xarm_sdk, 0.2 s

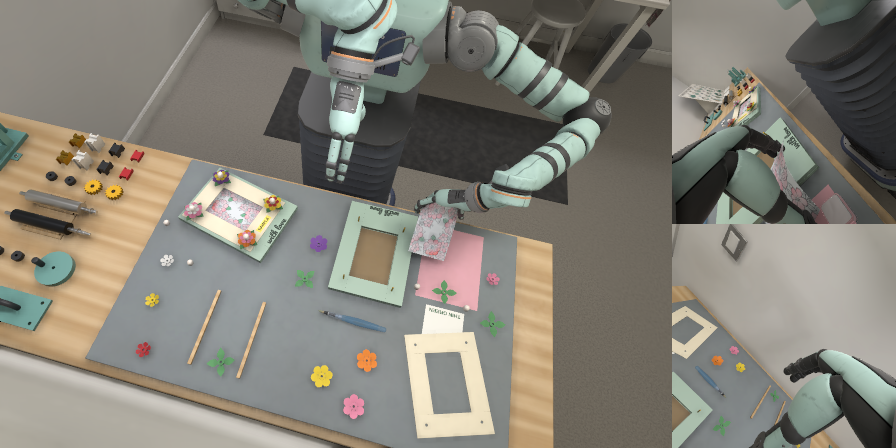R 477 53 414, 0 0 -100, 100 0 0, 81, tips 13 -10 103, 18 89 104, 3 90 105. L 341 272 100, -6 1 -100, -1 100 1, 81, tips 13 11 103, 17 -87 105, 3 -91 105. Base. Camera 866 120 911, -46 -9 -88, -25 97 4
right.set_servo_cartesian([477.2, 53.2, 414.1, 179.9, 0.0, 90.0])
right.set_gripper_position(850)
right.move_thumb(12.6, -10.3, 103.3)
right.move_index(17.8, 89.0, 104.3)
right.move_middle(3.4, 89.6, 105.3)
left.set_servo_cartesian([341.0, 272.4, 99.9, 179.6, -3.6, -179.4])
left.set_gripper_position(850)
left.move_thumb(12.8, 11.4, 102.9)
left.move_index(17.3, -86.8, 105.0)
left.move_middle(3.2, -90.9, 104.9)
base.move(0.0, 0.0, 0.0)

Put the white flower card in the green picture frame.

right.set_servo_cartesian([476.6, 53.3, 414.8, 179.9, 0.0, 90.0])
left.set_servo_cartesian([374.4, 218.1, 101.0, 179.9, -5.3, -179.5])
left.move_thumb(12.7, 9.8, 103.4)
left.move_index(17.2, -85.8, 105.6)
left.move_middle(3.2, -91.1, 104.1)
